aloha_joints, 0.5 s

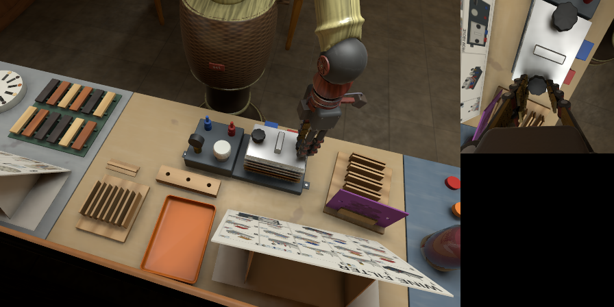R joints -33 24 30 82 0 43 103, 552 338 160, 0 0 -100, -94 -35 0, 36. Torso joints 279. Base. Camera 983 227 785, -49 -10 -87, -23 97 2
[-0.574, 0.427, 0.519, 1.432, -0.002, 0.754, 1.790, 0.27, 0.279, 0.000, 0.000, 0.000]

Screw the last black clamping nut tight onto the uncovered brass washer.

[-0.574, 0.430, 0.518, 1.429, -0.002, 0.758, 1.821, 0.00, 0.279, 0.000, 0.000, 0.000]
